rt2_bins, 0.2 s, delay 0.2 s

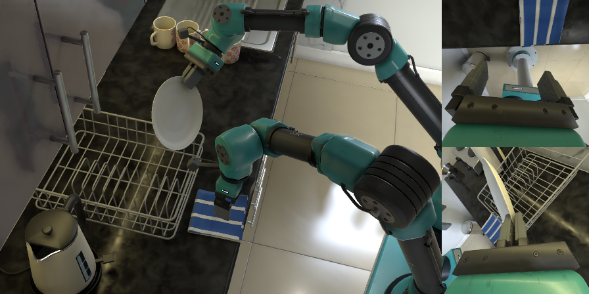R 797 -37 289, 26 77 -58, 87 -45 -21, 5. L 535 213 223, 0 0 -100, 0 -100 0, 94. Camera 253 957 1325, 26 -60 -75, -89 -45 5

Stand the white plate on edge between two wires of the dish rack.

0 129 165 130 112 106 151 255 128 128 128 128 128 128 0
